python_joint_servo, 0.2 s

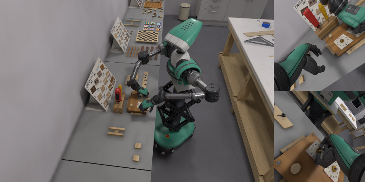R joints 85 -8 -91 58 114 -99 -112, 372 121 906, 1 0 -100, -100 1 -1, 10, tips 17 27 107, 18 61 108, 6 44 74, -10 40 66, -22 39 60. L joints 53 109 -54 128 100 -41 -4, 395 352 993, 0 0 -100, -91 42 0, 44, tips 15 -17 124, 24 -77 125, 7 -77 125, -10 -40 66, -21 -39 59. Torso joints 270. Base. Camera 661 1355 2155, -14 -72 -68, -98 18 1
right.servo_j([1.480, -0.133, -1.587, 1.020, 1.997, -1.730, -1.948])
right.gripper.move(0.010)
right.move_thumb(0.017, 0.027, 0.107)
right.move_index(0.018, 0.061, 0.108)
right.move_middle(0.006, 0.044, 0.074)
right.move_ring(-0.010, 0.040, 0.066)
right.move_little(-0.022, 0.039, 0.060)
left.servo_j([0.928, 1.898, -0.948, 2.227, 1.738, -0.719, -0.073])
left.gripper.move(0.044)
left.move_thumb(0.015, -0.017, 0.124)
left.move_index(0.024, -0.077, 0.125)
left.move_middle(0.007, -0.077, 0.125)
left.move_ring(-0.010, -0.040, 0.066)
left.move_little(-0.021, -0.039, 0.059)
torso.move(0.270)
base.move(0.000, 0.000, 0.000)

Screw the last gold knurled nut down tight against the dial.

right.servo_j([1.483, -0.131, -1.591, 1.027, 1.992, -1.727, -1.943])
right.gripper.move(0.000)
right.move_thumb(0.018, 0.034, 0.104)
right.move_index(0.019, 0.057, 0.105)
right.move_middle(0.006, 0.044, 0.071)
right.move_ring(-0.010, 0.040, 0.063)
right.move_little(-0.021, 0.039, 0.057)
left.servo_j([0.929, 1.900, -0.949, 2.228, 1.740, -0.718, -0.074])
left.move_thumb(0.015, -0.018, 0.124)
left.move_index(0.024, -0.076, 0.125)
left.move_ring(-0.010, -0.040, 0.065)
left.move_little(-0.021, -0.039, 0.060)
